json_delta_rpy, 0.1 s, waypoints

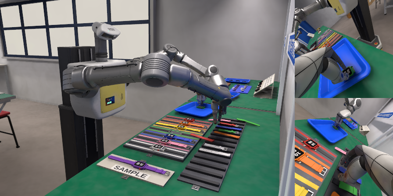R 623 191 46, -1 3 -100, 0 100 3, 29, tips 15 28 134, 25 73 135, 7 73 135, -11 43 71. L 444 543 24, 0 0 -100, 21 98 0, 6, tips 16 -35 134, 17 -66 135, 7 -47 80, -11 -43 71. Base. Camera 850 -956 444, -47 85 -24, 88 48 -1

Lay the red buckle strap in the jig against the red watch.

{"right": {"position": {"x": 34.3, "y": 69.1, "z": -11.4}, "rotation": {"roll": -1.9, "pitch": -0.8, "yaw": -0.3}, "thumb": {"thumb_x": -0.3, "thumb_y": -0.3, "thumb_z": 0.2}, "index": {"index_x": 0.0, "index_y": 0.1, "index_z": 0.0}, "middle": {"middle_x": 0.9, "middle_y": 0.0, "middle_z": -0.1}, "ring": {"ring_x": 0.0, "ring_y": -0.1, "ring_z": -1.3}}, "left": {"position": {"x": 0.3, "y": 0.0, "z": 0.6}, "rotation": {"roll": 0.0, "pitch": 0.2, "yaw": -0.1}, "thumb": {"thumb_x": -0.5, "thumb_y": 0.2, "thumb_z": 0.0}, "index": {"index_x": -0.3, "index_y": -0.4, "index_z": 0.1}, "middle": {"middle_x": 0.0, "middle_y": 0.4, "middle_z": -0.1}, "ring": {"ring_x": 0.0, "ring_y": -0.2, "ring_z": -0.8}}, "base": {"forward": -0.1, "left": 0.0, "turn_left": 0.0}}
